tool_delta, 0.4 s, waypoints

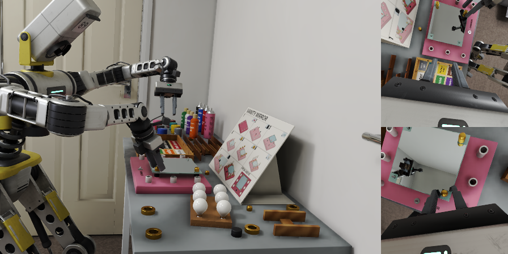R -81 362 1201, 36 88 32, 66 0 -75, 35. L -71 219 1482, 9 88 -47, -98 0 -20, 36. Base. Camera 430, 2 18 98, 100 -8 0

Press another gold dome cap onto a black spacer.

R500499498500499500500 L500500500 B500500500
